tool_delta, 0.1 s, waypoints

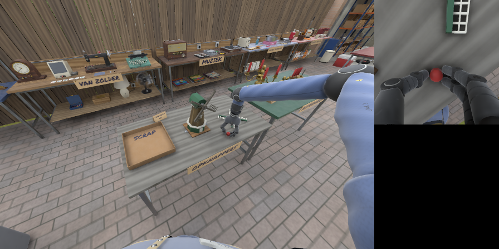R 338 748 707, 0 100 -1, 94 0 -35, 30, tips 0 -30 177, 15 21 178, -15 23 179. Base. Camera 772, 0 68 73, 100 0 0

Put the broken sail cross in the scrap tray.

R500500500500500500505t500501500i500506500m500505500 B500501500
